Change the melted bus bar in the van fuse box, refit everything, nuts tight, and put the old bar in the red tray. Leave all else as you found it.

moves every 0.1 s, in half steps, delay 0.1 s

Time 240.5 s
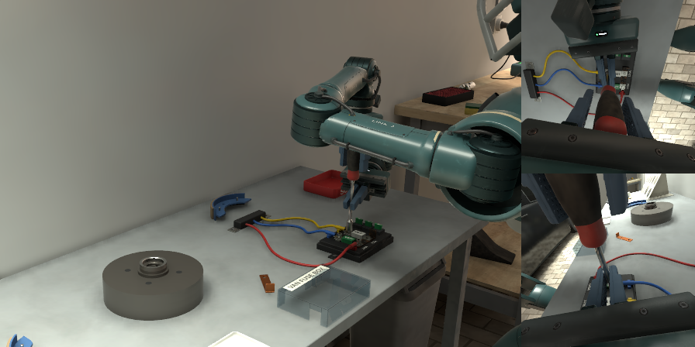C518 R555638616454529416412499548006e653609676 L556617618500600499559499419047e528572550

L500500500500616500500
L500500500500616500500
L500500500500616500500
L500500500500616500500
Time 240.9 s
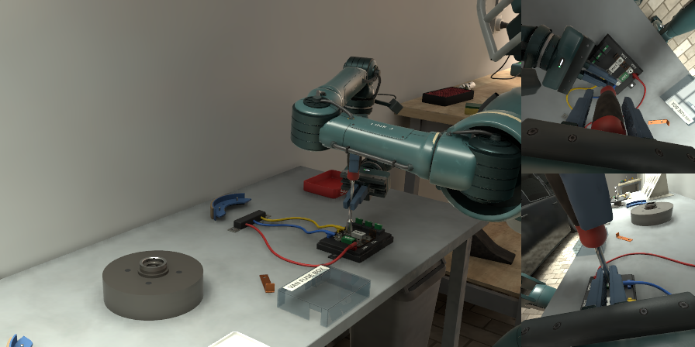C518 R555638616454529416412499548006e653609676 L556617618500600499474499403047e528574550

L500500500500616500500
L500500500500618500500
L500500500500618500500
L500500500500616500500
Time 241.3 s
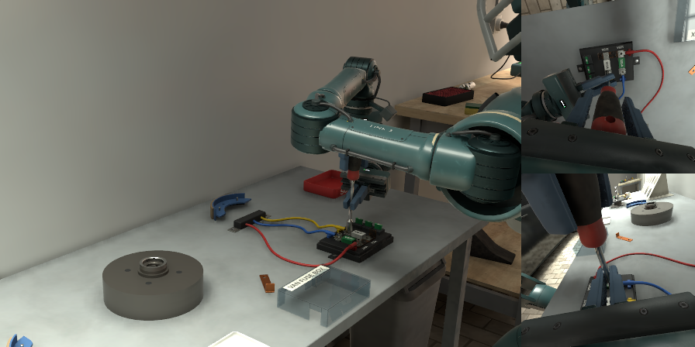C518 R555638616454529416412499548006e653609676 L556617618500600500409500458047e528576551

L500500500500608500460
L502500501500568500460
L502500501500524500460
L500500500499504502463
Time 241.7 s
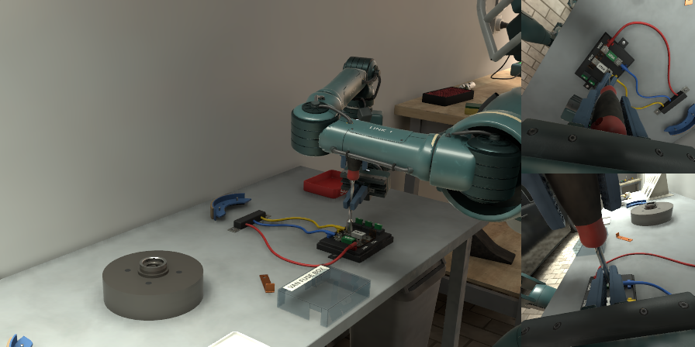C518 R555638616454529416412499548006e653609676 L556617618500600500402500521034e528577551

hold
hold
L498500499500498500500
hold
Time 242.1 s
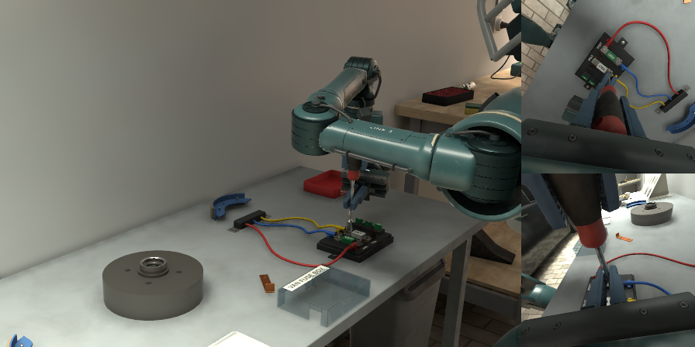C518 R555638616454529416412499548006e653609676 L556617618500600500402500521034e528577551

hold
hold
L500500500500478500500
L500498500501450498500
L498498499501420498500
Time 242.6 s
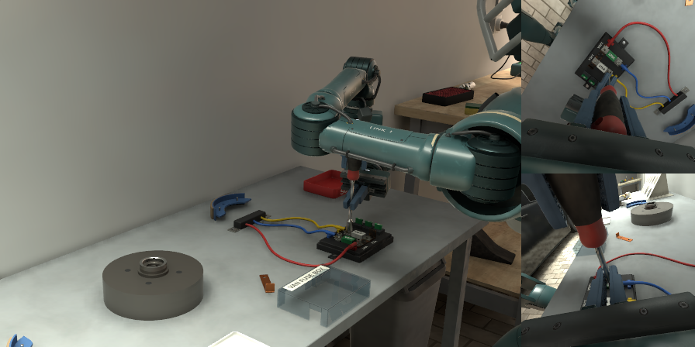C518 R555638616454529416412499548006e653609676 L556617618500600500401500514034e528577551

L500498500500398500500
L500498500500390500500
L500498500500388500500
L498498499500388500500
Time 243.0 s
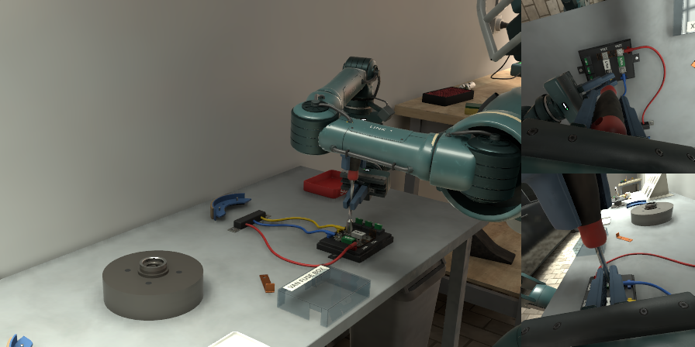C518 R555637616454529416412499548007e652609676 L556617618500600500415500447034e527576550

L499500497500386500500
L501500498500386500500e501484498
L501500498500386500500
L501498498500388500500
